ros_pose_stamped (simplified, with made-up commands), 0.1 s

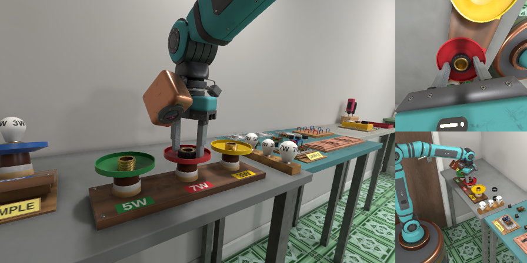R 611 34 844, 1 0 -100, -86 -51 -1, 54. Camera 226 237 978, 84 -50 -21, -50 -87 5
pose: {position: {x: 0.6108, y: 0.0340, z: 0.8435}, orientation: {x: -0.868, y: 0.497, z: -0.002, w: 0.002}}
gripper: {position: 0.0542}

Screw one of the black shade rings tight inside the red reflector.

pose: {position: {x: 0.6111, y: 0.0340, z: 0.8434}, orientation: {x: -0.974, y: 0.228, z: 0.001, w: 0.001}}
